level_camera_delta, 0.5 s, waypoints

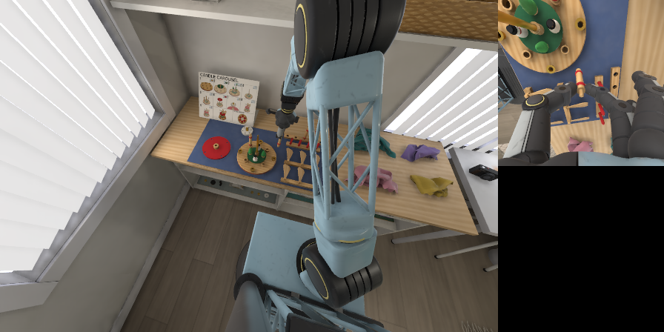R 184 715 636, 2 100 7, 42 -7 91, 10, tips 0 -18 175, 30 98 175, 0 15 178, -30 103 174. Base. Camera 899, 0 86 51, 100 0 0

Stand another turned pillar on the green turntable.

R416496394499509500490t500514494i500497501m500478490r500505496 B500500500
